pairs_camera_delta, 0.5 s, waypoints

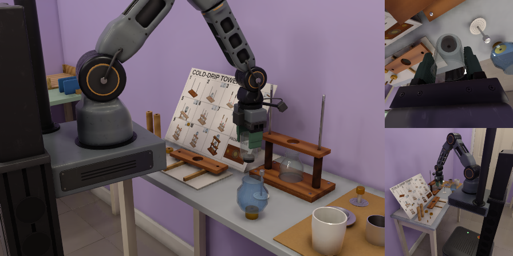R 166 36 1225, 2 94 33, 42 29 -86, 53. Base. Camera 588, -2 -94 -33

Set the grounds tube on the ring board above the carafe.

position x=+74 y=-73 z=-35 rotation rx=-0.1 ry=-10.4 rz=-3.6 grip=-10 | base forward=+0 left=+0 turn_left=+0.0
